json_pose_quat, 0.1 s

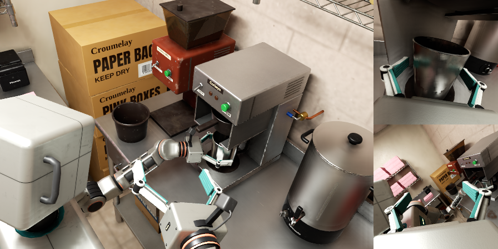R 298 -118 558, 35 93 -7, 85 -35 -38, 144. L 794 155 103, 89 -45 -10, -45 -89 0, 144. Camera 16 -486 1092, 49 57 -66, 80 -60 6
{"right": {"position": [0.298, -0.118, 0.558], "rotation": [0.490, -0.671, -0.290, -0.474], "gripper": 0.144}, "left": {"position": [0.794, 0.155, 0.103], "rotation": [0.155, 0.723, -0.172, 0.651], "gripper": 0.144}}

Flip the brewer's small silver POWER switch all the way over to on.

{"right": {"position": [0.297, -0.118, 0.558]}, "left": {"position": [0.759, 0.174, 0.105], "rotation": [0.155, 0.723, -0.172, 0.650]}}
